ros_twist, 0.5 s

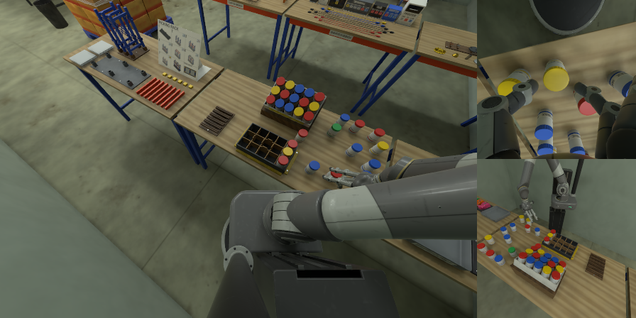R 198 -366 116, 3 4 -100, 74 67 5, 62, tips 0 -44 175, 30 125 157, 0 42 178, -30 125 157. Base. Camera 3 157 857, 45 0 -89, 0 -100 0

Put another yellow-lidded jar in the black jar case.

twist: {linear: {x: 0.002, y: 0.002, z: -0.046}, angular: {x: -0.02, y: 0.00, z: 0.00}}
gripper: {position: 0.057}
thumb: {thumb_x: 0.000, thumb_y: 0.009, thumb_z: 0.000}
index: {index_x: 0.000, index_y: 0.000, index_z: 0.000}
middle: {middle_x: 0.000, middle_y: -0.010, middle_z: 0.000}
ring: {ring_x: 0.000, ring_y: 0.000, ring_z: 0.000}
cmd_vel: {linear: {x: 0.000, y: 0.000}, angular: {z: 0.000}}
